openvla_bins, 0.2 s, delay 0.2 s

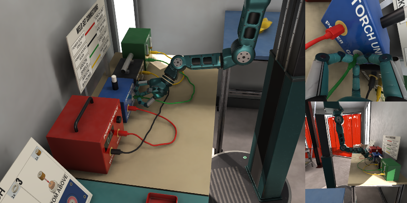R -69 -23 1458, -81 32 49, -10 -90 43, 14, tips 0 -18 136, 9 5 135, -16 9 136. Base. Camera 943, -5 -78 -62

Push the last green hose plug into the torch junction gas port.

135 129 127 128 128 128 59 128 122 128 137 133 128 122 132 129 128 128 128
